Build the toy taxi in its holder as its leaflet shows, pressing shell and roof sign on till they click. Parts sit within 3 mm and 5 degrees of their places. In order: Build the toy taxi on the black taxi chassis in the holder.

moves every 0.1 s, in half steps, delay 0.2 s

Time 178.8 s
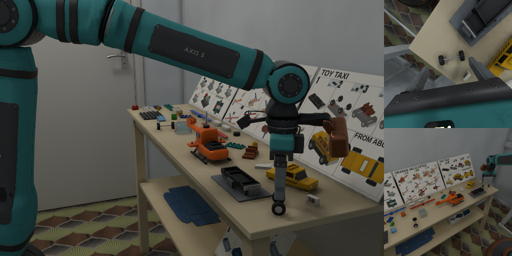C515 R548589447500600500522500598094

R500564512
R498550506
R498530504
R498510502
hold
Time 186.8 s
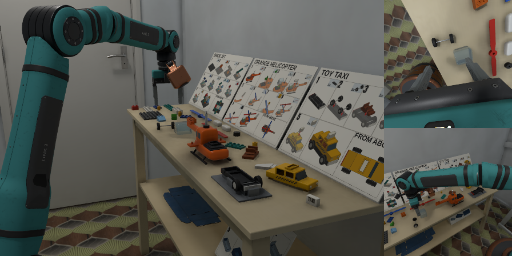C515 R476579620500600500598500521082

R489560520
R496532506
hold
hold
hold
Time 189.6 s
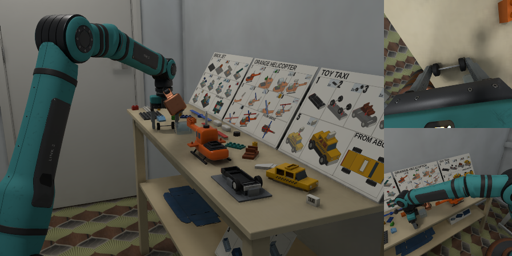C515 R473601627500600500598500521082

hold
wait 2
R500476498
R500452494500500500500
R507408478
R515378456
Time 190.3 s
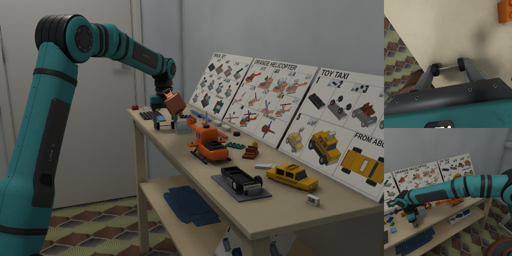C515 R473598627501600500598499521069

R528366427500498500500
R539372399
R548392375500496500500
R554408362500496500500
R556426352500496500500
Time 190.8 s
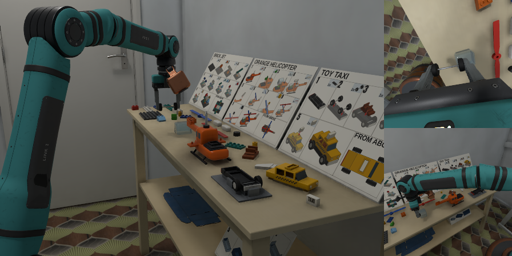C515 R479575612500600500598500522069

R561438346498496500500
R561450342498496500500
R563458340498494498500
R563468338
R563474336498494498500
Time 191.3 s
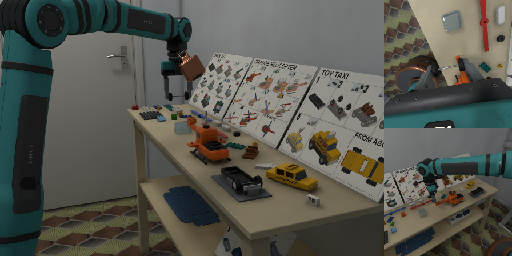C515 R491563582500600501597500525069

R563482336
R565488336498494500500
R565496336
R565504336500496500500
R563514334500496498500
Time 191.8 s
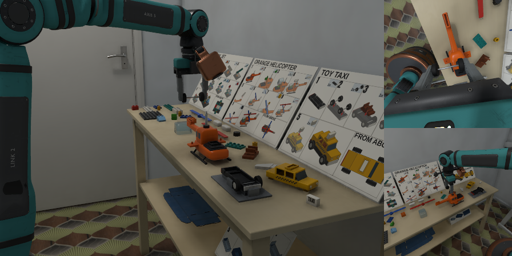C515 R504559550500600501596500529069

R563522336498494498500
R563532338
R563544342498496498500
R561560346498496498500
R556578356
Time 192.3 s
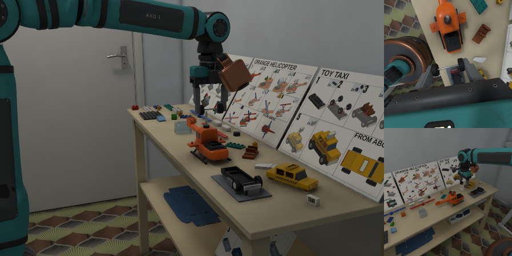C515 R516564517500600501595500532069

R548600375498496500500
R539614399
R526610433
R513592462
R504560484
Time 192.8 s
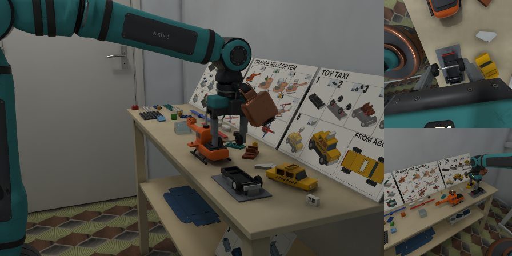C515 R526583493499600501594500534069

R500532496
hold
R500504500
hold
hold
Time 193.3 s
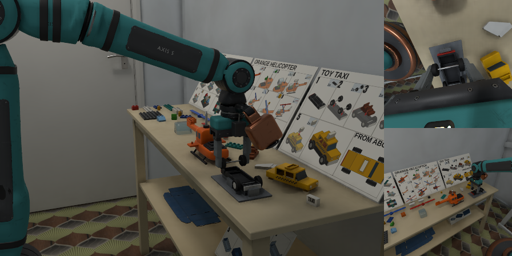C515 R527591491500600500594500534069

hold
hold
hold
R498498500
R496498502
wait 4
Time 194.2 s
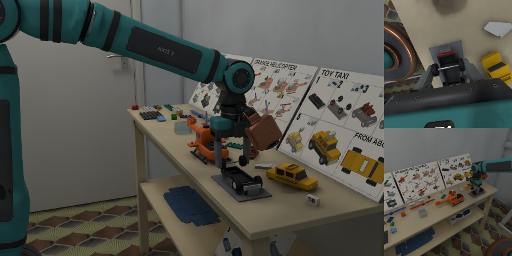C515 R526591492500600500594500534069

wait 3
R500504498500498498500
R500510498
R500518498
R500522500
R498524500
R498524500
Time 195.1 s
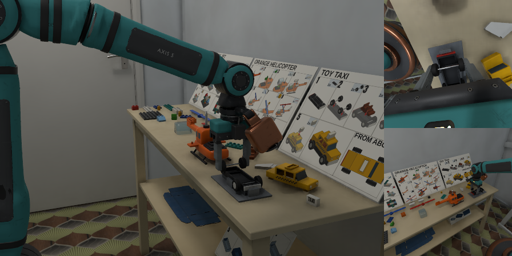C515 R527594492501600500594499535069

R498520500
R498514500
hold
hold
hold
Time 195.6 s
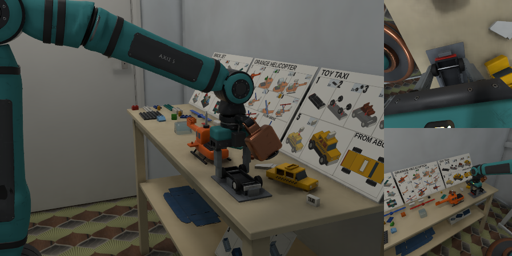C515 R527598492501600500594499535069

R498498498500500500514
R498498498500500500513
hold
R500498500
hold
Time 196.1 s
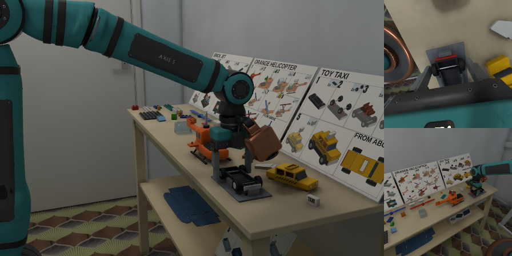C515 R527598492501600500594499535082

hold
R498498500
R498494500
R498478500
R500458504500502500500
R507448522500510500500
R517452549500522500500
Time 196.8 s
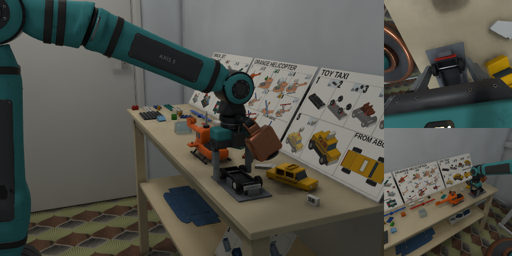C515 R527597492501600500594499535082

R533464589500540500500
R546476625500554500462
R556484650500566500500
R559490660500570500500
R559498658502570500500
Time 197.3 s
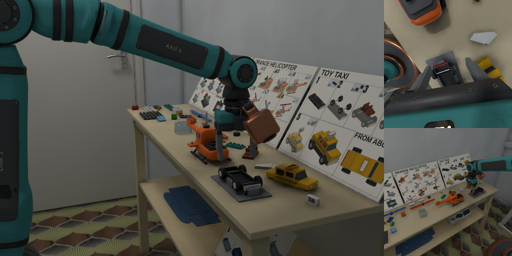C515 R533589506501600500599499513069

R556504650502566500500
R546514623502554500500
R535518593502540500500
R520516555502524500500
R509510526
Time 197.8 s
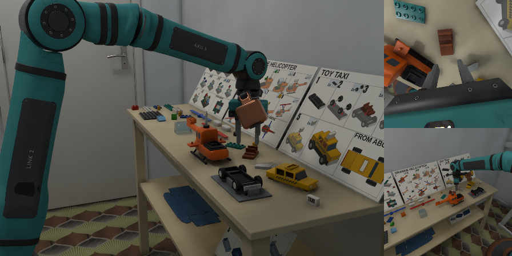C515 R544590536501600499595499468044

R502504508
hold
hold
hold
hold
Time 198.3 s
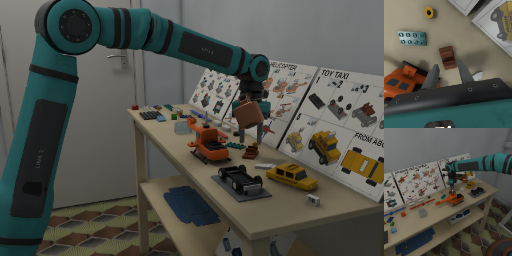C515 R546592541501600500592499461044

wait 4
R500496498
hold
hold
hold
R498498498
hold
hold
R498510498
R498522498
R498536498
R498538500
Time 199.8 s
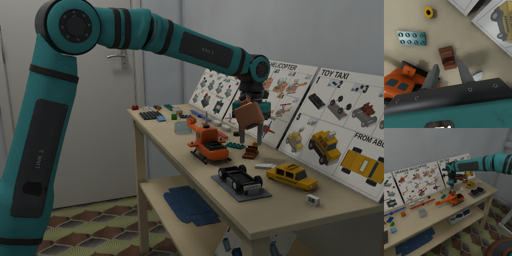C515 R546593541500600500592499461044

R498530500
R498516500
hold
R500500498
R500498498500500500478
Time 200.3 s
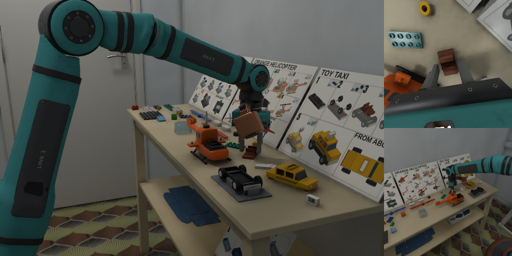C515 R546599541500600500592499461044

hold
hold
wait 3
R498480498
R496460494
R491432472500492502500
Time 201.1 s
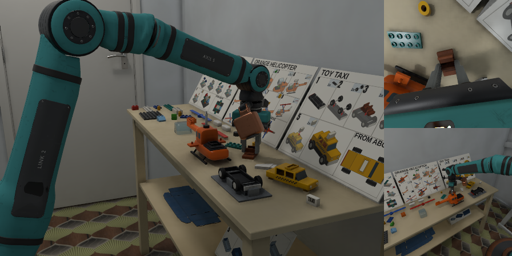C515 R546599541500600500592500461031

R486418444498480502500
R477422403496466504500
R468436373492456506500
R462456353492448508500
R461470345490446508500
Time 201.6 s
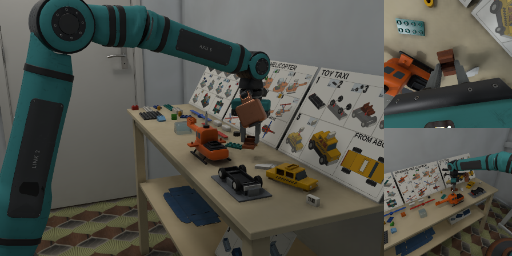C515 R544587532499600499596500472031

R461484343490444510500
R461494343492444510500
R460504349492446512500
R462512357492450510500
R469520385494460508500
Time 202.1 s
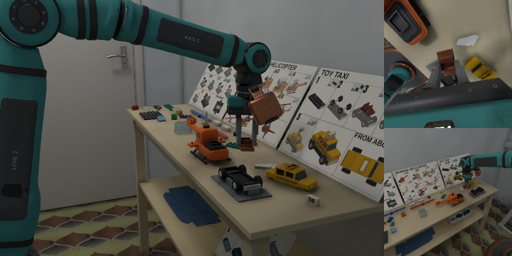C515 R536582501495600492599506510031

R478524415496470506500
R487520450496482504500
hold
R496504492
hold
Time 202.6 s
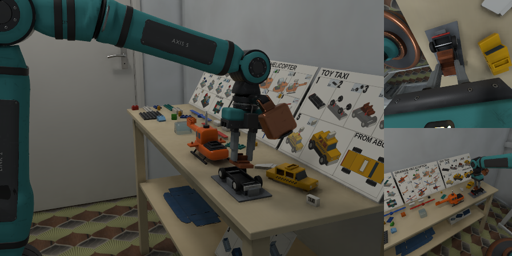C515 R531586482492599488594512533031

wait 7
R498498500
hold
hold
hold
R498498500
hold
hold
R496512500
R496526502500498500500
R498528502
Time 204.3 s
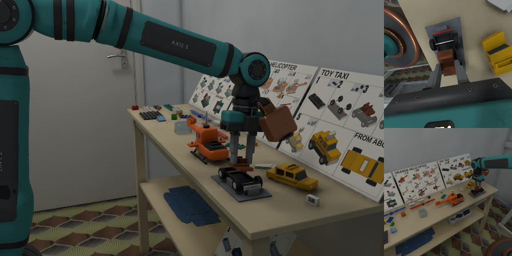C515 R531587481492599487594512533031

R500520502502498498500
R500512500504500492500
R498508500506500486500
R494508502509500482500
R494506504509500482500
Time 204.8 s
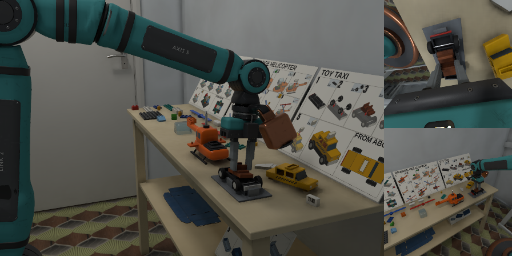C515 R531591482494599488593510534031

R496506502512500488500
R496506500516500496500
R498508498516500502500
R500506498512500504500
R500502498508500502500
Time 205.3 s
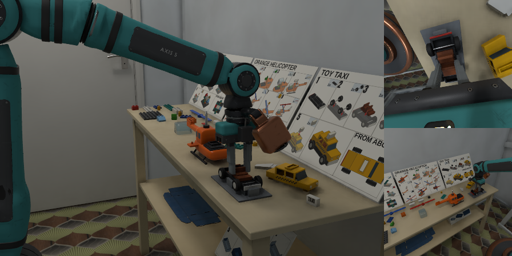C515 R530593482502600496594500534031

hold
hold
hold
R498500500500500500514
R498500500500500500513
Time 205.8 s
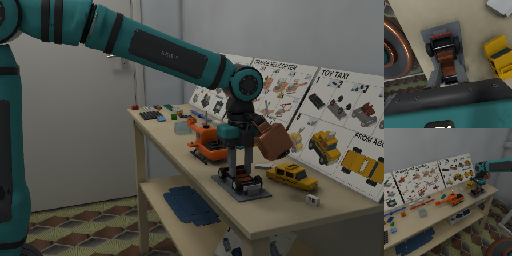C515 R530594482500600501594500534031

hold
hold
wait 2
R498482500
R502466500500498500500
R524458503500492500500
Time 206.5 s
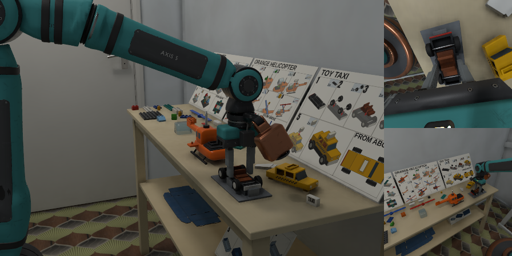C515 R530594482500600501594500534044

R552460506500482500500
R590470511500472500500
R620476516500462500514
R632484518500458500500
R630490518500458500500
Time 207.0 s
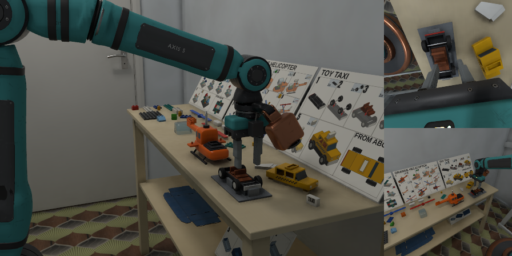C515 R540587483500600501590500544044

R606498513500466498500
R580502510500476498500
R546504505500486498500
R522504503
hold
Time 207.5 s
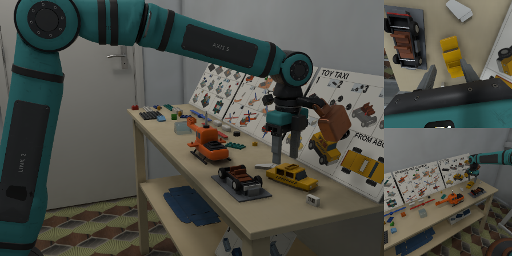C515 R562587486500600500576500565058

hold
R500498500
hold
hold
hold
hold
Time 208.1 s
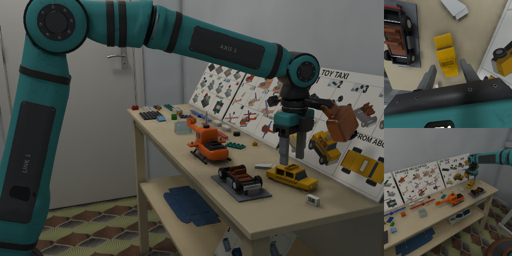C515 R564587486500600500575500566058

R496520500
R496542500500498500500
R498564500
R498570500
R498554500
R498532500
